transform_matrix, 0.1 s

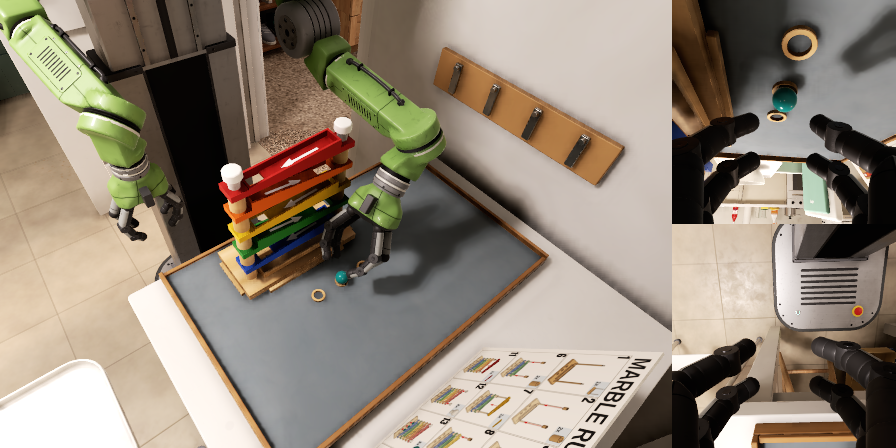R 134 -186 805, -9 0 -100, 0 100 0, 44, tips 18 -30 147, 18 30 147, -18 30 147, -18 -30 147. L 444 48 831, 11 -64 -76, 99 17 0, 40, tips 19 28 147, 18 -28 147, -18 -28 147, -18 28 147. Base. Camera 752 -263 1446, -48 44 -76, 62 78 6
right matrix: -0.996 0.001 -0.090 0.134 0.001 1.000 0.001 -0.186 0.090 0.001 -0.996 0.805; gripper: 0.044; thumb: 0.018 -0.030 0.147; index: 0.018 0.030 0.147; middle: -0.018 0.030 0.147; ring: -0.018 -0.030 0.147
left matrix: -0.128 0.986 0.109 0.444 0.753 0.168 -0.636 0.048 -0.645 0.000 -0.764 0.831; gripper: 0.040; thumb: 0.019 0.028 0.147; index: 0.018 -0.028 0.147; middle: -0.018 -0.028 0.147; ring: -0.018 0.028 0.147
base: 0.000 0.000 0.000

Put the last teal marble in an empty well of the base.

right matrix: -0.996 0.001 -0.089 0.134 0.001 1.000 0.000 -0.185 0.089 0.000 -0.996 0.805; middle: -0.018 0.030 0.146
left matrix: -0.129 0.986 0.109 0.444 0.754 0.169 -0.635 0.046 -0.644 0.001 -0.765 0.829; ring: -0.018 0.027 0.147
